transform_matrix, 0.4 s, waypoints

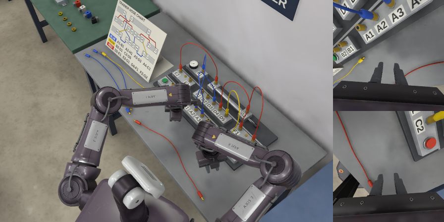R 436 -109 88, 1 -12 -99, 62 -78 10, 26. L 620 147 80, 21 23 -95, -87 -40 -29, 26. Base. Camera -191 -251 1333, 52 28 -80, 43 -90 -4
right matrix: 0.788 0.616 0.009 0.436 0.613 -0.782 -0.117 -0.109 -0.065 0.098 -0.993 0.088; gripper: 0.026
left matrix: 0.443 -0.870 0.215 0.620 -0.889 -0.396 0.230 0.147 -0.116 -0.293 -0.949 0.080; gripper: 0.026
base: 0.000 0.000 0.000

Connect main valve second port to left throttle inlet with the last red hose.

right matrix: 0.666 0.708 -0.236 0.387 0.632 -0.703 -0.326 -0.097 -0.397 0.068 -0.915 0.083
left matrix: 0.170 -0.976 0.132 0.594 -0.871 -0.086 0.483 0.228 -0.461 -0.198 -0.865 0.078
